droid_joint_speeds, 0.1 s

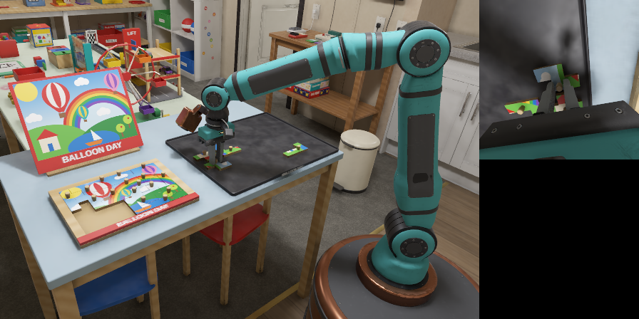R joints -62 8 106 0 65 40, 364 578 808, 0 0 -100, -39 92 0, 18. Camera -649 838 1422, 82 -28 -50, -29 -96 6

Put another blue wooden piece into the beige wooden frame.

[0.00, 0.00, -0.01, 0.00, 0.01, 0.00, 1.00]
